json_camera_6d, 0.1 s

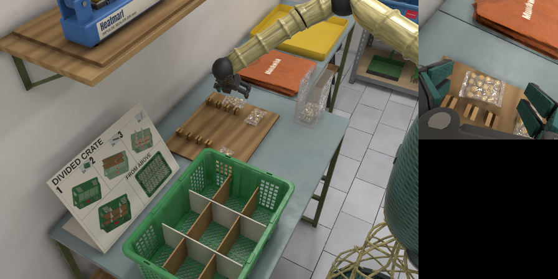R 107 -211 1699, 23 21 95, 92 26 -29, 112. Camera 1134, -2 -71 -70
{"arm": {"position": [0.107, -0.211, 1.699], "rotation": [0.309, -0.941, 0.135, 0.922, 0.261, -0.287], "gripper": 0.112}}

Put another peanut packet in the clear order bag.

{"arm": {"position": [0.113, -0.193, 1.732], "rotation": [0.308, -0.942, 0.135, 0.922, 0.261, -0.285], "gripper": 0.112}}
